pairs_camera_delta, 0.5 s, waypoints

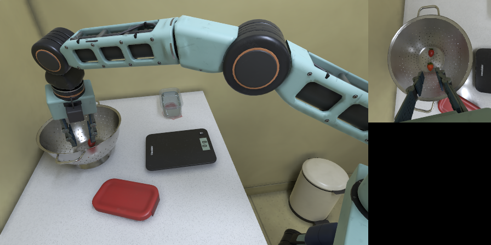R -288 41 626, -19 62 76, 90 -20 40, 37. Camera 1431, -4 -80 -60

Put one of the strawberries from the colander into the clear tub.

position x=-14 y=+48 z=+60 rotation rx=-0.6 ry=-2.6 rz=-2.4
